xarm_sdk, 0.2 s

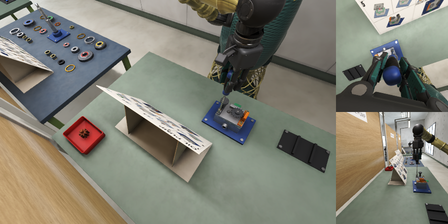R 730 -18 271, 1 0 -100, -76 -65 0, 33. Base. Camera 1121 -19 674, -44 -29 -85, -43 90 -8
arm.set_servo_cartesian([729.6, -18.3, 270.8, -179.7, -0.4, -49.4])
arm.set_gripper_position(247)
base.move(0.0, 0.0, 0.0)

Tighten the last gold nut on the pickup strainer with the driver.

arm.set_servo_cartesian([729.6, -18.6, 270.7, -179.8, -0.4, -49.5])
arm.set_gripper_position(0)
base.move(-0.2, 0.2, 0.0)
